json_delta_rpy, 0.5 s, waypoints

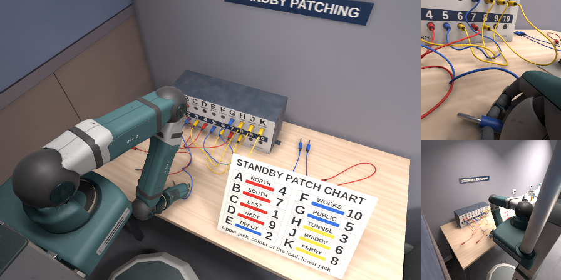R 381 -36 -2, 45 35 -82, 66 -75 4, 5, tips 17 30 106, 19 55 108, 7 44 65. Base. Camera -69 -433 963, 58 30 -76, 42 -91 -5

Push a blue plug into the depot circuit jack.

{"arm": {"position": {"x": 0.9, "y": 0.4, "z": -1.1}, "rotation": {"roll": 5.1, "pitch": -5.3, "yaw": -5.0}, "grip": 0.00, "thumb": {"thumb_x": 0.0, "thumb_y": 3.5, "thumb_z": -2.0}, "index": {"index_x": 1.0, "index_y": -7.4, "index_z": -3.9}, "middle": {"middle_x": 0.0, "middle_y": 1.0, "middle_z": -2.1}}, "base": {"forward": 0.1, "left": 0.0, "turn_left": 0.0}}
